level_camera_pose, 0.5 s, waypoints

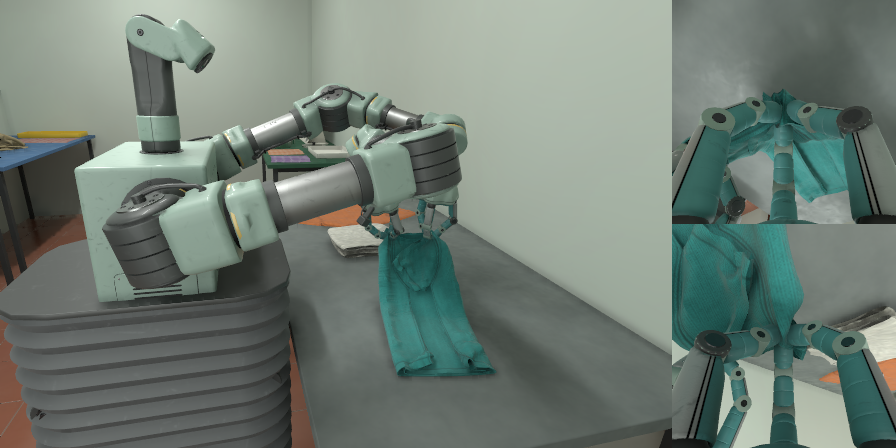R 135 331 900, 28 91 31, -50 -14 85, 3, tips 0 -11 143, 9 5 143, -8 4 143. L 234 330 904, -3 99 13, 100 2 2, 4, tips 0 11 144, 8 -5 142, -8 -5 143. Base. Camera 473, 1 32 95, 100 -2 0
R534583475528591531450486585003t500500500i500500500m500500500 L559582476497599513600502502004t500500500i500500500m500500500 B500500500

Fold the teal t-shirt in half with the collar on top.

R534575473528591531450486585012t500517490i476487482m523487482 L559575474496599516600503503010t500481489i479513483m522513484
